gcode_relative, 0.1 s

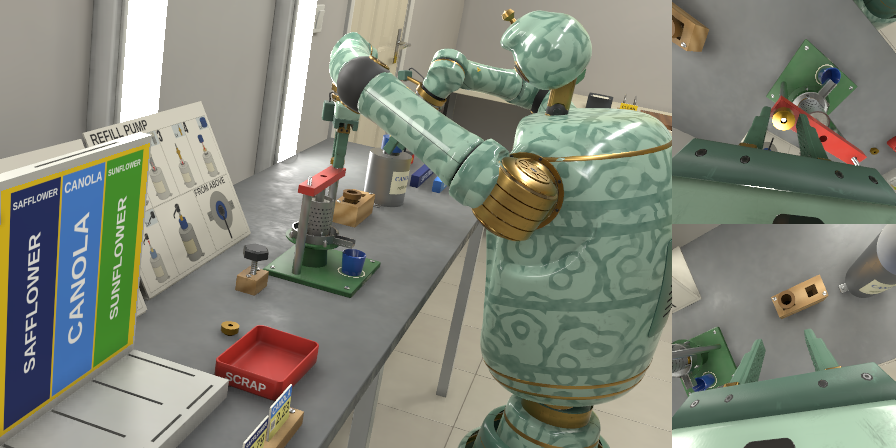R 515 -288 213, 42 -2 -91, -5 -100 0, 56. L 544 -55 212, 0 0 -100, -52 85 0, 37. Base. Camera -173 1468 639, 40 -86 -32, -88 -46 15

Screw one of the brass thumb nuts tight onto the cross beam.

T2 G91 G1 X-0.3 Y-0.5 Z-0.5 A0.0 B0.0 C11.9 S37.1
